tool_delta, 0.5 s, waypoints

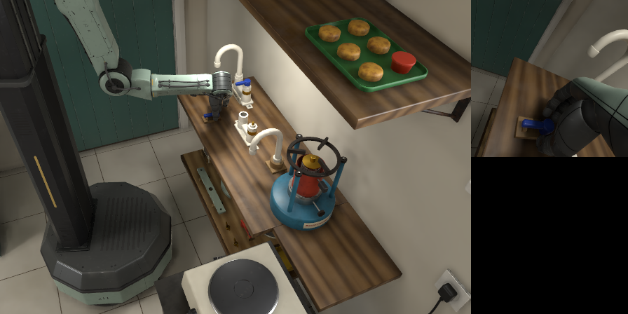R -16 1106 1295, 0 100 0, 3 0 100, 36, tips 20 29 149, 31 84 150, 8 84 149, -13 48 80. Base. Camera 1899, 4 72 69, 100 -5 0

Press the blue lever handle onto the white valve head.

R500500500500500500484t500509500i500492500m500492500r500500500 B500500500
